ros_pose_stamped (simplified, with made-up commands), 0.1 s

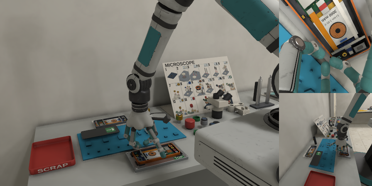R 506 172 35, 0 0 -100, 11 99 0, 15, tips 0 -15 133, 113 -36 129, 9 12 132, -9 13 133, -113 -37 129. Base. Camera -198 530 501, 85 -43 -31, -46 -88 -4
pose: {position: {x: 0.5064, y: 0.1721, z: 0.0345}, orientation: {x: -0.056, y: -0.998, z: 0.000, w: 0.000}}
gripper: {position: 0.0147}
thumb: {thumb_x: 0.0000, thumb_y: -0.0151, thumb_z: 0.1326}
index: {index_x: 0.1127, index_y: -0.0365, index_z: 0.1290}
middle: {middle_x: 0.0089, middle_y: 0.0125, middle_z: 0.1325}
ring: {ring_x: -0.0091, ring_y: 0.0127, ring_z: 0.1328}
little: {little_x: -0.1127, little_y: -0.0366, little_z: 0.1292}
base: {forward: 0.0000, left: 0.0000, turn_left: 0.000}

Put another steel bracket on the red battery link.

pose: {position: {x: 0.5493, y: 0.1445, z: 0.0369}, orientation: {x: -0.059, y: -0.998, z: 0.000, w: 0.000}}
gripper: {position: 0.0145}
thumb: {thumb_x: 0.0000, thumb_y: -0.0155, thumb_z: 0.1327}
index: {index_x: 0.1129, index_y: -0.0364, index_z: 0.1288}
middle: {middle_x: 0.0091, middle_y: 0.0130, middle_z: 0.1331}
ring: {ring_x: -0.0095, ring_y: 0.0127, ring_z: 0.1327}
little: {little_x: -0.1121, little_y: -0.0366, little_z: 0.1298}
